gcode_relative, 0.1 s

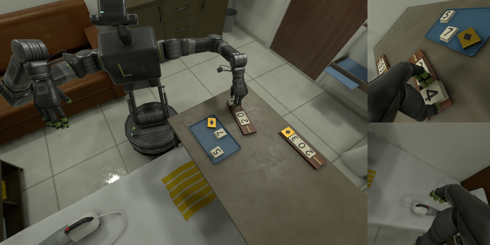R 435 -253 309, 0 0 -100, 100 0 0, 96, tips 15 -12 123, 21 106 124, 4 106 125, -13 107 122, -28 104 102. L 345 518 51, 1 -1 -100, -100 5 -1, 39, tips 15 -20 124, 24 -74 125, 6 -74 125, -10 -42 56, -22 -41 51. Base. Camera 918 94 849, -52 12 -84, 23 97 -1

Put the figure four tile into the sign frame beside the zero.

T2 G91 G1 X-2.1 Y2.6 Z-1.4 A0.1 B0.0 C0.7 S24.4
